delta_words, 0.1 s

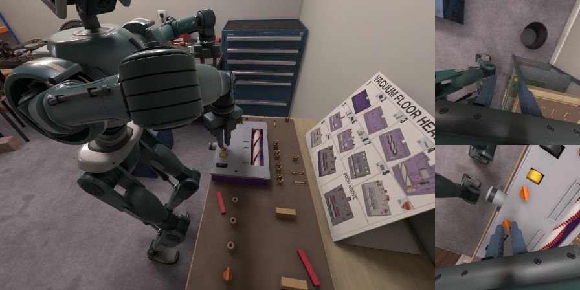R 5 425 490, 1 100 0, 85 -1 52, 14. L -50 342 889, 0 100 1, 99 0 -14, 40. Base. Camera 507, -3 66 75, 100 4 0

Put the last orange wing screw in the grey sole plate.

R up 11 near 12 ccw 5 B500500500
